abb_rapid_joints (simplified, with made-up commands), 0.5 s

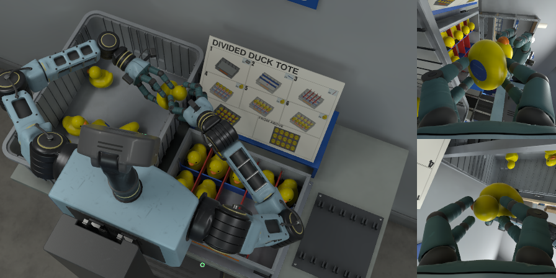R joints 24 30 -43 133 -143 55 85, 429 54 306, 49 78 -38, -87 45 -21, 40, tips 19 -28 131, 19 28 131, -19 28 131, -19 -28 131. L joints 62 61 -75 96 152 -69 92, 423 109 288, -25 -93 -26, 1 -27 96, 48, tips 18 31 130, 19 -33 131, -19 -29 131, -19 30 131. Torso joints 681. Base. Camera -240 -343 1699, 37 18 -91, 40 -92 -1
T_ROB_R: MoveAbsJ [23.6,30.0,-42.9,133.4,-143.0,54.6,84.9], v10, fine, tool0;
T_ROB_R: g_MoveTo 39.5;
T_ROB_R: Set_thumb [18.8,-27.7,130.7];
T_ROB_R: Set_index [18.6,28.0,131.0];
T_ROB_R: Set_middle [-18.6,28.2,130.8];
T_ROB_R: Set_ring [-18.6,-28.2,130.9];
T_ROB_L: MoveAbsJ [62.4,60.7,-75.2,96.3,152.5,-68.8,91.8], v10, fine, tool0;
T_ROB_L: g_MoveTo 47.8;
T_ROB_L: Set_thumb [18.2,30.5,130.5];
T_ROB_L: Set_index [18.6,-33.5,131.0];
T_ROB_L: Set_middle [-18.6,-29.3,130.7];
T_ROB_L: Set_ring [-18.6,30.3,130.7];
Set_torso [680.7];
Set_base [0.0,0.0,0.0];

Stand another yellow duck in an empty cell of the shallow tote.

T_ROB_R: MoveAbsJ [23.8,29.2,-43.4,132.5,-143.6,54.4,84.7], v10, fine, tool0;
T_ROB_R: g_MoveTo 31.7;
T_ROB_R: Set_thumb [18.8,-25.1,130.7];
T_ROB_R: Set_index [18.6,24.0,131.2];
T_ROB_R: Set_middle [-18.6,19.5,130.7];
T_ROB_R: Set_ring [-18.6,-21.9,130.9];
T_ROB_L: MoveAbsJ [62.3,60.7,-75.2,96.2,152.5,-68.8,91.7], v10, fine, tool0;
T_ROB_L: g_MoveTo 33.0;
T_ROB_L: Set_thumb [18.2,18.9,128.2];
T_ROB_L: Set_index [18.6,-12.1,126.2];
T_ROB_L: Set_middle [-18.6,-14.3,127.5];
T_ROB_L: Set_ring [-18.6,12.9,126.5];
Set_base [-0.2,0.0,0.0];
